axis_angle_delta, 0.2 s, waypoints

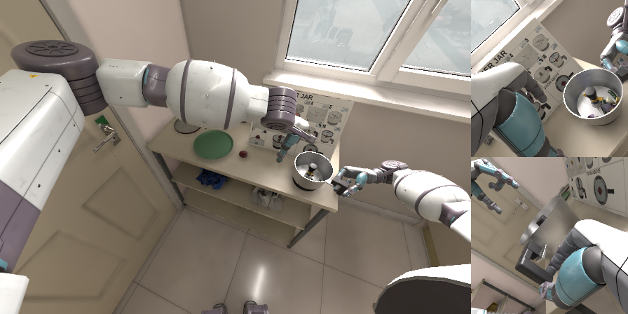R 447 -468 867, -65 74 -18, 76 65 -4, 3, tips 23 42 153, 24 76 154, 9 56 79. L 545 -233 1041, 0 0 -100, -70 72 0, 67, tips 21 2 154, 21 -118 154, 9 -54 93. Base. Camera 130 -6 1523, 63 -5 -78, -7 -100 0

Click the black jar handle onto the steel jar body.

right position: 0.0 0.1 -0.4; rotation: 0.96 -0.25 0.16 1.6; gripper: 0.0; thumb: 0.3 2.5 -0.9; index: 0.4 -2.6 -1.0; middle: 0.0 0.0 0.0
left position: 0.0 0.0 0.0; gripper: 6.7; thumb: 0.0 -0.1 0.0; index: 0.0 0.1 0.1; middle: 0.0 0.0 0.0
base: 0.0 0.0 0.0
